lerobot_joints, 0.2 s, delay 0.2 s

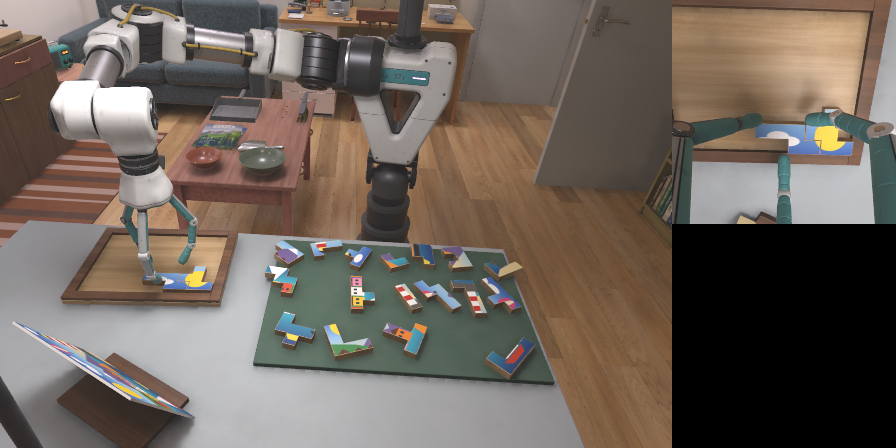R joints 124 66 -122 91 -79 84 128, 540 -386 50, 0 0 -100, 29 96 0, 56, tips 0 -35 199, 29 17 199, -30 17 200. Torso joints 275. Base. Camera 1127 24 615, -81 -13 -58, -18 98 4
{"j1.pos": 124.3, "j2.pos": 65.7, "j3.pos": -122.1, "j4.pos": 90.9, "j5.pos": -79.1, "j6.pos": 84.1, "j7.pos": 128.3, "grip.pos": 32, "thumb_x.pos": 0.0, "thumb_y.pos": -34.5, "thumb_z.pos": 199.2, "index_x.pos": 29.4, "index_y.pos": 17.3, "index_z.pos": 199.2, "middle_x.pos": -29.6, "middle_y.pos": 17.2, "middle_z.pos": 199.6, "t1.pos": 275.2, "forward.pos": 0.0, "left.pos": 0.0, "turn_left.pos": 0.0}

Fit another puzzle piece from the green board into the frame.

{"j1.pos": 125.4, "j2.pos": 65.6, "j3.pos": -120.1, "j4.pos": 96.7, "j5.pos": -78.9, "j6.pos": 86.0, "j7.pos": 107.3, "grip.pos": 33, "thumb_x.pos": 0.0, "thumb_y.pos": -34.9, "thumb_z.pos": 199.2, "index_x.pos": 30.0, "index_y.pos": 17.8, "index_z.pos": 199.1, "middle_x.pos": -30.1, "middle_y.pos": 17.7, "middle_z.pos": 199.5, "t1.pos": 275.6, "forward.pos": 0.0, "left.pos": -0.1, "turn_left.pos": 0.0}
